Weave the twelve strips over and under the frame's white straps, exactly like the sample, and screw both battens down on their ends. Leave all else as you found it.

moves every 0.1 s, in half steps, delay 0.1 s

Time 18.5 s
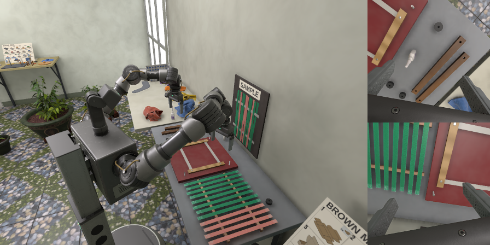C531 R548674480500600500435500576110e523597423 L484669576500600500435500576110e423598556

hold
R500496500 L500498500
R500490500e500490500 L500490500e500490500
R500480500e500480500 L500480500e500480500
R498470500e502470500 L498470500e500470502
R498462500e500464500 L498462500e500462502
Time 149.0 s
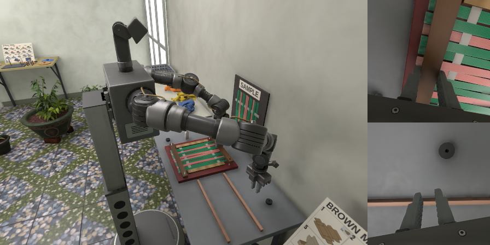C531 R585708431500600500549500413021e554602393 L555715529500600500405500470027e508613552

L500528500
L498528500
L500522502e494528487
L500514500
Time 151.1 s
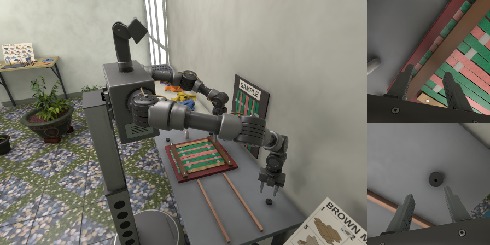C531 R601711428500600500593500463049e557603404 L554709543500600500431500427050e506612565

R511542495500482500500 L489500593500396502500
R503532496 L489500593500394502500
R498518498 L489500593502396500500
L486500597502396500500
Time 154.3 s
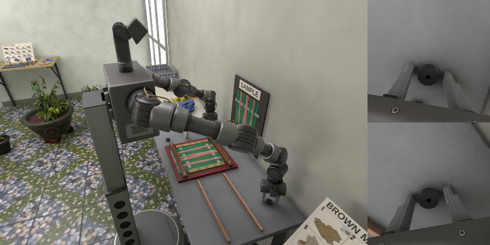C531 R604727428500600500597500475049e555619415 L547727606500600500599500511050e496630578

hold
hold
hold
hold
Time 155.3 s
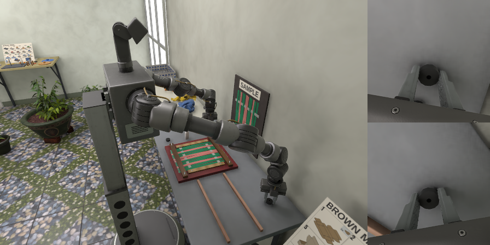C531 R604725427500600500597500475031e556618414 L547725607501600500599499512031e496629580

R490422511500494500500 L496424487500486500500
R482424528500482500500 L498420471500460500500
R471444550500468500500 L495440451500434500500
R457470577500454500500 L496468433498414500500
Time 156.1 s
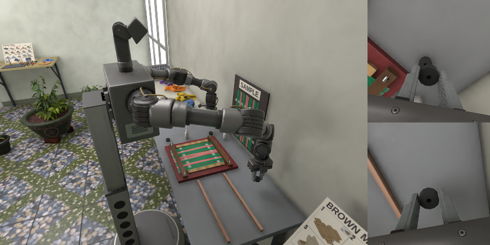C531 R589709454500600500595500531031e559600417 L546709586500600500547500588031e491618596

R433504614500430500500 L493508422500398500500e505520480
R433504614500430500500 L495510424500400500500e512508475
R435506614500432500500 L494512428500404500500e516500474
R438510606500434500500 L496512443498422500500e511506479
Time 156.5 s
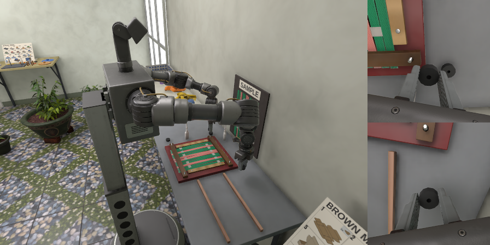C531 R577710475500600500572500569031e559599430 L545711572500600500487500599031e492621593

R444512597502440500500 L498508459498446500500e506510485
R457510573502456500500 L497504479500472500500
R473508547500472500500 L499500494500490500500
R489504521500486500500
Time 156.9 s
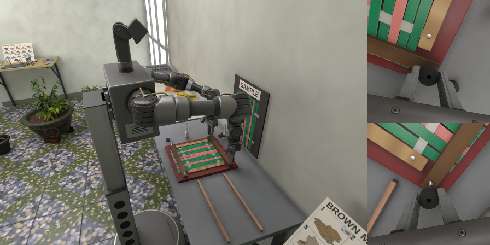C531 R567712493500600500542500591031e557600447 L544712565500600500455500589031e494622589

hold
hold
R500498500
hold
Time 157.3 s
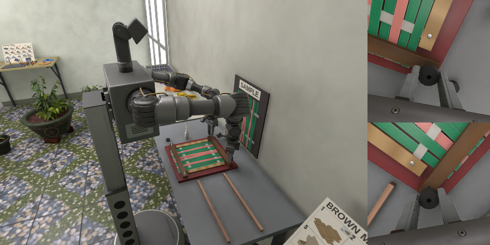C531 R566712494500600500538500592031e556601450 L544712564500600500455500589031e494622589

hold
hold
R498498502
hold
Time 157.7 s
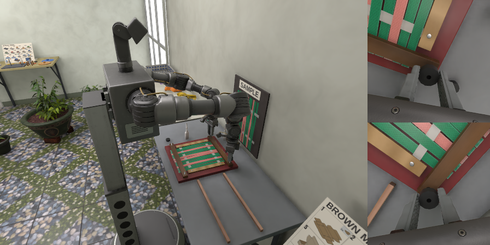C531 R566712495500600500538500592031e556601450 L544712565500600500455500589031e494622589

R500500500
hold
hold
L498502500500486500500
R500500500500498500500 L498504500500470500500
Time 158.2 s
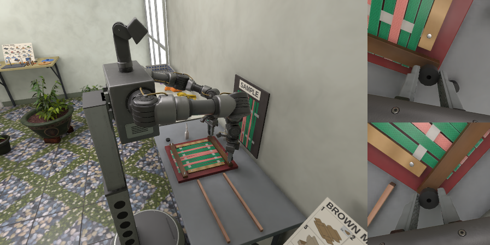C531 R566712495500600500538500592031e556601450 L544712565500600500454500589031e494622589

R498504498500484500500 L498506500500454500500
R496506497500472500500 L498508500500448500500
R496510497500472500500 L498508498500460500500
R498512498498482500500 L500508500500478500500
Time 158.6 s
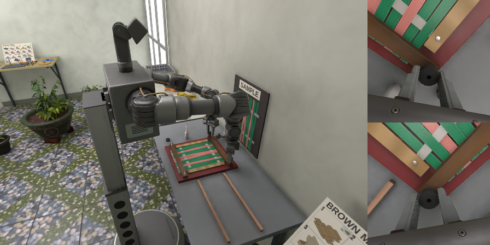C531 R566713494500600500526500597031e556600450 L544714565500600500429500570031e493625589

R498512500498490500500 L500510500500492500500
R500510500 L498510500
R500506500500500500500
hold
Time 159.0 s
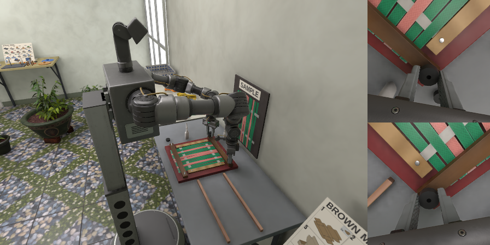C531 R566716494500600499520500598031e556602452 L544716564500600500425500566031e493626588

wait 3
R500500498
hold
hold
R498502498 L500504500
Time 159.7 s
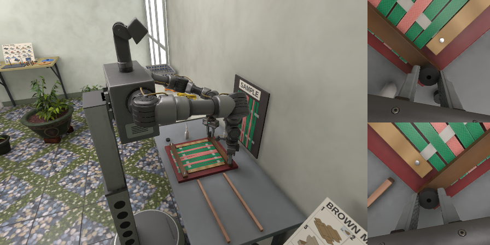C531 R566716494500600500520500598031e556602452 L544716564500600500425500566031e493627588

R498506498 L500508500
R498508498 L498508500
R500510498500508500500 L498508500502508500500
R500506498500548500500 L498506500502548500500
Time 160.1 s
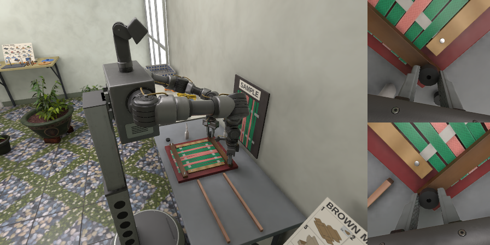C531 R566717494500600500521500598031e555603452 L544717564500600500425500566031e493627588

R500504498500594500500 L498504500500592500500
R500504498500620500500 L498504500500618500500e510474501
R500504498500626500500 L498504500500626500500
R500504498500626500500 L498504500500626500500
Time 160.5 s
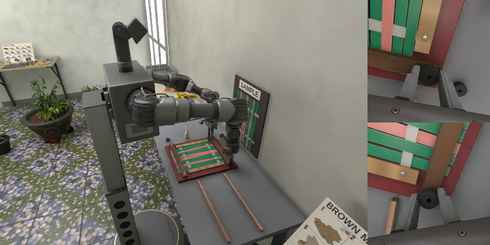C531 R566717495500600500582500557031e555609448 L544717564500600500491500600031e495622588

R500504498500626500500 L498504500500624500500
R501504496500626500500 L498504500500624500500e512472498
R501504496500626500500 L498504500500626500500
R499504496500626500500 L496504499500626500500
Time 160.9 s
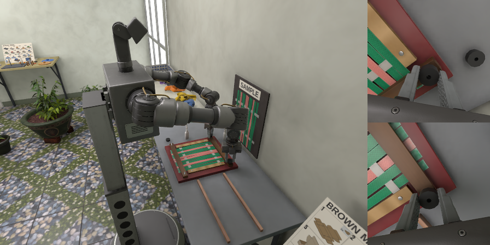C531 R566717495500600500599500483031e555614445 L544717564500600500563500578031e496618587

R499504496500626500500 L496504499500626500500
R499504496500626500500 L496504499500624500500e514468490
R499504496500626500500 L496504499500626500500
R499504496500624500500 L496504499500624500500
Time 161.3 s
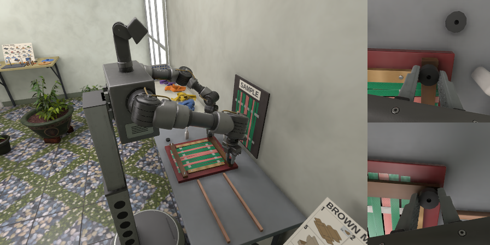C531 R566717495500600500549500413031e554620442 L544717564500600500600500501031e499612586

R497504495500626500500 L496502499500626500500e505490497
R497504495500626500500e497512493 L496502499500624500500e500498500
R497504495500626500500e499504496 L496502499500624500500e500502500
R497504495500626500500e500502498 L496502499500626500500e500502500
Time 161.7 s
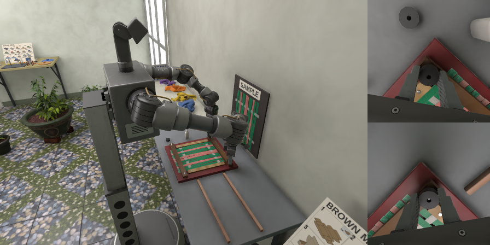C531 R567717494500600500464500407031e553625440 L544717564500600500564500423031e500609585

R497502495500626500500e500500498 L496502499500626500500e500502502
R497502495500626500500e498504498 L496502499500624500500e499502504
R496502497500626500500e498504498 L496502499500624500500e498502502
R496502497500626500500e500500500 L496502499500624500500e500502502
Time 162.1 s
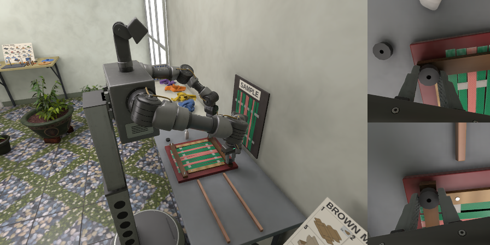C531 R566717494500600500405500470031e553625440 L544717564500600500481500402031e500608585

R496502497500626500500e500502500 L498502500500624500500e500502500
R496502497500626500500e500502500 L498502500500626500500e500500500
R496502497500626500500e500500502 L498502500500626500500e500500500
R498502498500626500500e498504500 L498502500500626500500e500502500
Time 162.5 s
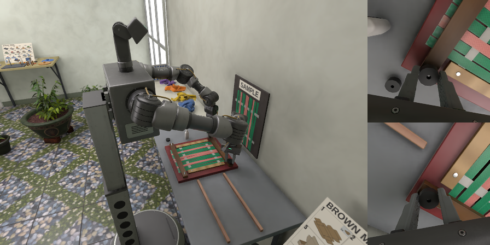C531 R566717494500600500416500554031e553625440 L544717564500600500412500452031e500608585

R498502500500618500511 L498502500500616500511
R498502498500578500500 L498502500500576500500
R498502498500532500500 L498502500500532500500
hold
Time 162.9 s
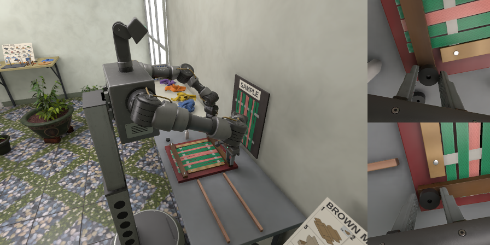C531 R566718494500600500467500595041e552627440 L544717564500600500401500516040e501607584

R500498502500492500500 L500500500500492500500
R500500502500452500500 L500500502500450500500
R500500502500406500500e509476507 L500500500500406500500
R500500500500380500500 L500500500500382500500
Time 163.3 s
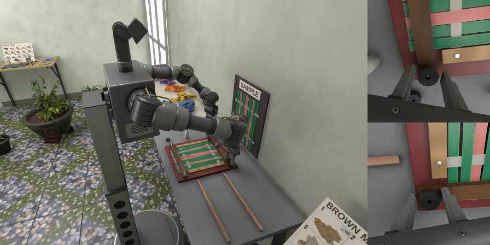C531 R566718494500600500448500586042e552626440 L544717565500600500400500494042e501608584

R500498500500376500500 L500500500500376500500
R500500500500376500500 L498500502500376500500
R502500500500376500500e508466515 L500500500500376500500
R500500500500374500500 L500500500500376500500
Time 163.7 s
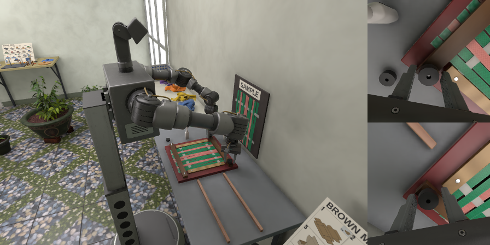C531 R566718494500600500401500514042e554621441 L544717565500600500441500419042e498614587

R500498500500376500500 L500500500500378500500
R498500500500378500500 L498500500500378500500
R500498500500376500500 L500500498500376500500
R500500500500376500500e503466521 L500500500502376500500
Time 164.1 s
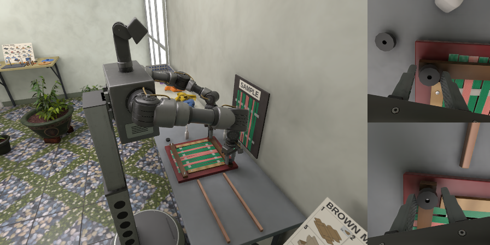C531 R566718494500600500426500433042e555614444 L544717565500600500524500403042e495620588

R500500500500376500500 L500500500502376500500
R500500500500376500500 L500500500500378500500
R500498500500374500500e500484512 L498502500500376500500e492516499
R500498500500376500500e500496502 L500500500500376500500e496508499
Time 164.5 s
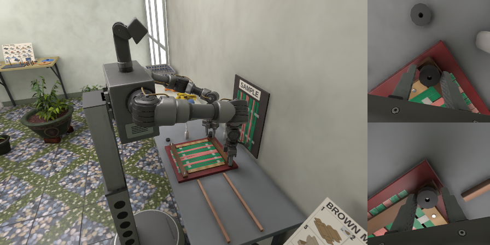C531 R566718494500600500506500400042e556608448 L544717565500600500590500457042e493626588

R500500498500376500500e500502498 L500498500500376500500e500502500
R500502498500376500500e500502498 L500500498500376500500e500498500
R500500500500376500500e500496502 L500500498500376500500e500498500
R500500500500376500500e500498502 L500500500500378500500e500500500
